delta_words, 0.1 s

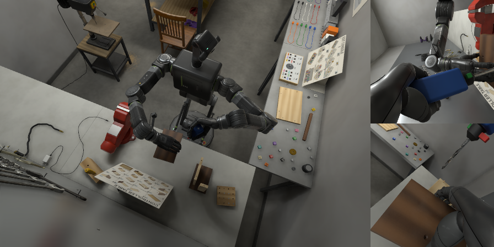R -100 1037 331, 4 100 3, 96 -3 -27, 96, tips 15 -19 120, 21 112 120, 5 112 123, -12 111 119, -28 105 102. L 25 824 300, -63 47 -62, 75 16 -64, 7, tips 15 -33 123, 20 -63 124, 4 -46 122, -13 -53 121, -27 -56 109. Base. Camera 1380, -1 91 41, 100 1 0

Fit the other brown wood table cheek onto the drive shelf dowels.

R up 1 away 1 tipaway 0t497508502i500490503m500494501r501494502l500500500 L up 1 away 2 tipaway 0 close 7t500473489i500516495m500502499r500503499l500500500 B504547493
